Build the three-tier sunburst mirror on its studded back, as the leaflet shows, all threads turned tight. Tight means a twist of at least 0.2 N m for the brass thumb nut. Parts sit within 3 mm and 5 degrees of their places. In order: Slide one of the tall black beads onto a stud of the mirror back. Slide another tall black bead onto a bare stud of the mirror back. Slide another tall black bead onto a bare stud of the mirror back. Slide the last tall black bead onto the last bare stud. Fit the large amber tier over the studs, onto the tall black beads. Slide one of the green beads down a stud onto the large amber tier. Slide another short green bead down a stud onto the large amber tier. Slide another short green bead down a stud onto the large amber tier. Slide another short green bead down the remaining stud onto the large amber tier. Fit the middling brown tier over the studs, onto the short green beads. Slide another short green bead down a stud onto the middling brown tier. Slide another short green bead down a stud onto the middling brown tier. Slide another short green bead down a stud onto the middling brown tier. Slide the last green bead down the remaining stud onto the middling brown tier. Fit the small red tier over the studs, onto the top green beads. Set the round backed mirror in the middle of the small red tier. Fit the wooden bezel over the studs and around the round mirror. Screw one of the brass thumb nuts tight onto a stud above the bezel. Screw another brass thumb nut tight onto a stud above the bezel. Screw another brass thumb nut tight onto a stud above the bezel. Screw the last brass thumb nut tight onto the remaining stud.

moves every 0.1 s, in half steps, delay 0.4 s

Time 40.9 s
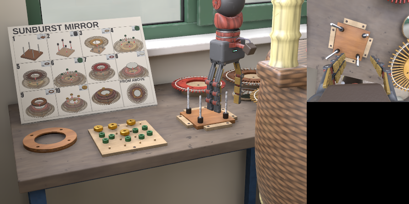C520 R545602535500600500578500562087e561432508

R590494551497522499500
R595504554499528498500
R594510552501532497500
R587526548501528497500
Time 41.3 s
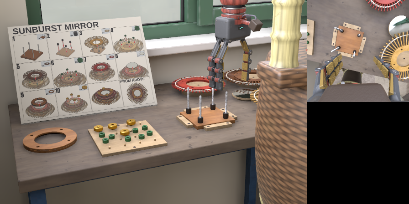C520 R550588538499600501580500560103e569422501

R576544541501520497500
R553560529501512497500
R533566519
R517558507502502499500
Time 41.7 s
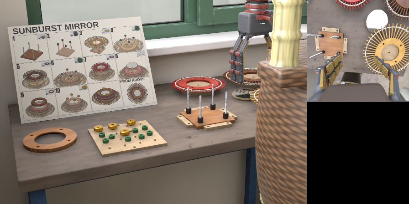C520 R566588548499600500588501547103e580423508

R506540500
R501518497
hold
hold
